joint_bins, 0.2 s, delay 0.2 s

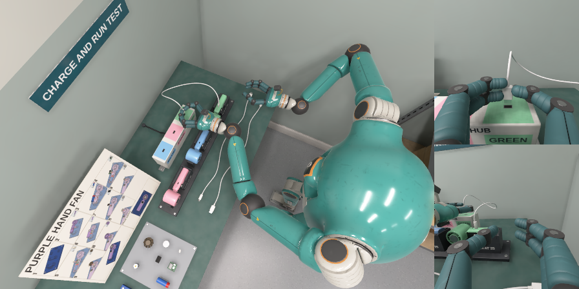R joints 31 80 -50 136 133 64 20, 499 -284 131, 100 7 0, 7 -100 0, 27, tips 0 -23 145, 12 22 146, -12 21 146. L joints 69 2 -39 68 -47 -56 161, 716 -73 135, 100 -2 -4, -3 -100 -6, 8, tips 0 16 129, 12 -7 130, -12 -11 131. Torso joints 427. Base. Camera 394 303 1012, 13 -32 -94, -92 -40 1

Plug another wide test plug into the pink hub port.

128 128 128 128 128 128 128 55 128 128 128 128 128 128 128 128 128 127 127 131 128 126 130 126 0 128 128 128 128 128 128 128 128 128 128 128 128 128
